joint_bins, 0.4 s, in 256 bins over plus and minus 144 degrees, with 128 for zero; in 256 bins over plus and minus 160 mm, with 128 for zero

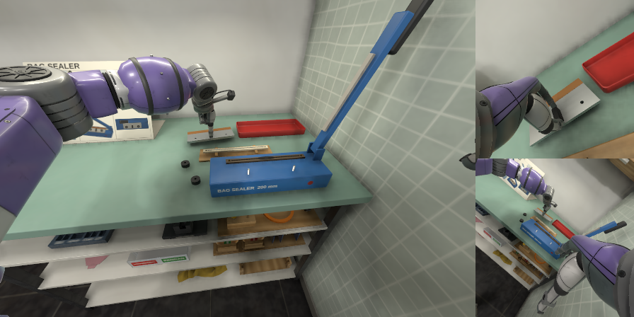R joints 63 145 13 132 -20 48 173, 339 -152 261, 0 0 -100, 80 60 -1, 96, tips 15 -12 123, 21 106 124, 4 106 125, -13 107 122. L joints 140 47 -105 76 66 -71 69, 691 337 46, -1 0 -100, -82 -57 1, 14, tips 15 -28 124, 15 -67 125, 7 -45 63, -10 -43 56. Torso joints 241. Base. Head 22 37. Camera 215 32 336, 74 30 -61, 37 -93 0

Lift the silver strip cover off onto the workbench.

128 128 128 128 128 128 128 255 128 128 128 128 128 128 128 128 128 128 128 128 127 128 127 128 127 129 129 0 127 135 130 127 120 131 128 128 128 128 128 128 129 128 128 128 128 128
